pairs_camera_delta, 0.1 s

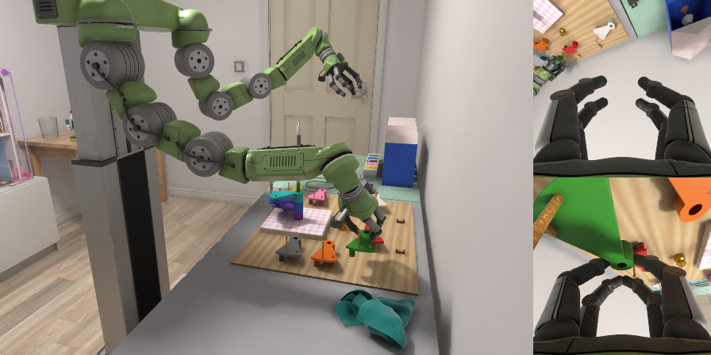R 265 133 985, 45 66 61, -65 -22 72, 23, tips 18 -19 146, 18 20 146, -18 5 146, -18 -4 146. L 310 -325 1408, 47 83 -29, 76 -21 62, 43, tips 18 30 147, 18 -29 146, -18 -30 147, -18 30 146. Base. Camera 1310, -1 -95 -31

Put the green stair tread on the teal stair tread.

R: position x=-6 y=-30 z=-17 rotation rx=+0.1 ry=+7.1 rz=+2.4 grip=-15 thumb thumb_x=+0 thumb_y=+23 thumb_z=-10 index index_x=+0 index_y=-32 index_z=-16 middle middle_x=+0 middle_y=-32 middle_z=-21 ring ring_x=+0 ring_y=+33 ring_z=-22 | L: position x=+0 y=+0 z=+0 rotation rx=-0.1 ry=+0.0 rz=+0.0 thumb thumb_x=+0 thumb_y=+0 thumb_z=+0 index index_x=+0 index_y=+0 index_z=+0 middle middle_x=+0 middle_y=+0 middle_z=+0 ring ring_x=+0 ring_y=+0 ring_z=+0 | base forward=+0 left=+0 turn_left=+0.0
